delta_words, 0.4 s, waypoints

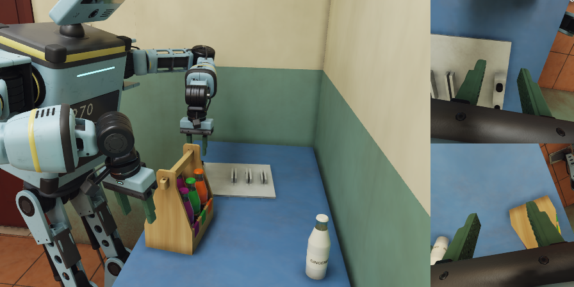R -166 444 735, 12 97 22, -88 0 48, 60. L -59 510 1271, 0 100 1, -98 0 19, 42. Base. Camera 697, 0 35 94, 100 -1 0

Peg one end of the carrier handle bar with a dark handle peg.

R down 1 tipaway 0 L right 3 down 103 away 123 ccw 7 B500500500
